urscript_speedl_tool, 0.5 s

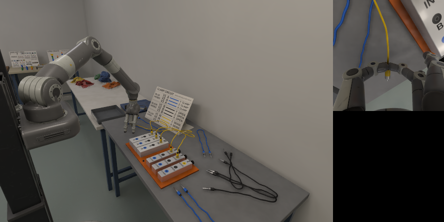R -227 682 1258, -1 100 -2, -19 -2 -98, 0, tips 0 -13 158, 30 98 175, 0 8 161, -30 99 175. Base. Camera 1619, 1 41 91, 100 -3 0

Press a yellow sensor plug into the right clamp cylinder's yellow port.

speedl(in_tool([-0.002, 0.000, -0.026, 0.00, 0.00, 0.00]), a=5)
rq_move(255)
set_thumb([0.000, 0.000, 0.000])
set_index([0.000, -0.003, 0.002])
set_middle([0.000, 0.000, 0.000])
set_ring([0.000, 0.000, 0.000])
set_base([0.000, 0.000, 0.000])
